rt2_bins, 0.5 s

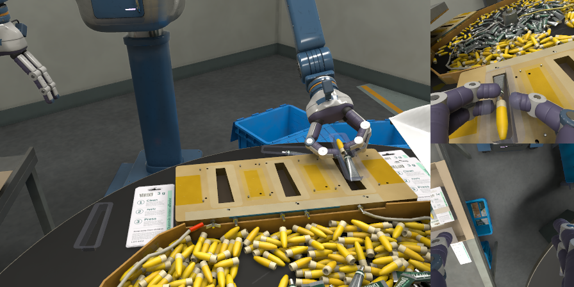R 642 -83 181, 0 -1 -100, 1 100 -1, 126, tips 0 -75 146, 12 74 147, -12 74 147. L 707 579 72, 87 15 -48, 1 -96 -28, 12, tips 0 16 129, 12 -10 129, -12 -16 131. Camera 1341 406 460, -86 -10 -49, -9 100 -5

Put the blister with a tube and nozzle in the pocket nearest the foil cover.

0 128 128 128 128 128 128 0 128 128 128 128 128 128 128 128 128 130 130 128 129 128 125 255 128 128 128 128 128 128 128 128 128
